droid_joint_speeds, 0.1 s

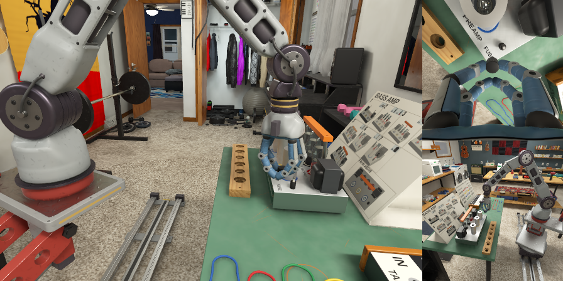R joints 64 31 104 -1 43 36, 534 -501 117, 0 -4 -100, -14 -99 4, 16, tips 18 -16 145, 18 16 146, -18 4 145, -18 -6 145. Torso joints 385. Camera -29 -609 391, 83 44 -34, 47 -88 1

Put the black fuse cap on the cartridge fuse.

[-0.05, 0.18, -0.27, -0.09, 0.18, 0.08, 0.99, 0.000, 0.000, 0.000, 0.000, 0.000, 0.000, 0.000, 0.000, 0.000, 0.000, 0.000, 0.000, 0.000]
